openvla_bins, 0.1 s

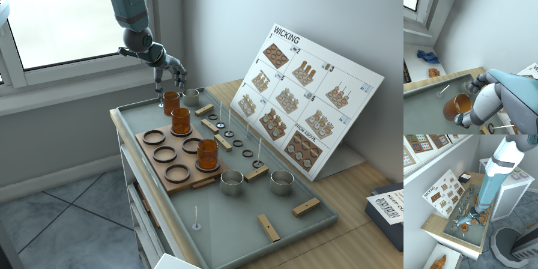R -100 -145 1112, 2 80 60, 63 -48 61, 66, tips 15 6 124, 21 87 125, 4 87 126. Camera 627, 0 -81 -58

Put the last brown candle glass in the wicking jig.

128 135 132 128 128 128 176 128 128 128 128 128 128 128 128 128
